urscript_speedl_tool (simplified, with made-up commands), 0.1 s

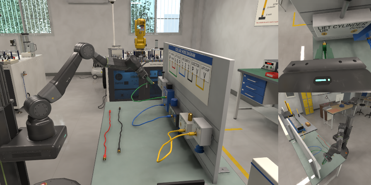R 92 387 1468, 66 75 7, 10 0 -100, 12. Base. Camera 570, 0 31 95, 100 0 0

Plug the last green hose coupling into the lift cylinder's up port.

speedl(in_tool([0.037, 0.002, 0.034, 0.03, 0.00, -0.03]), a=5)
rq_move(255)
set_base([0.000, 0.000, 0.00])
